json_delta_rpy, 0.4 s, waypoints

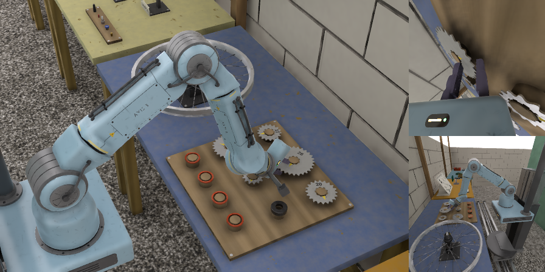R 648 -33 831, 69 16 -70, -69 -13 -71, 27. Base. Camera -16 -909 1949, 33 66 -67, 89 -45 -1

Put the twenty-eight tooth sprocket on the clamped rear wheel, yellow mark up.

{"arm": {"position": {"x": 1.0, "y": -0.2, "z": 0.0}, "grip": 0.00}, "base": {"forward": 0.0, "left": 0.1, "turn_left": 0.0}}
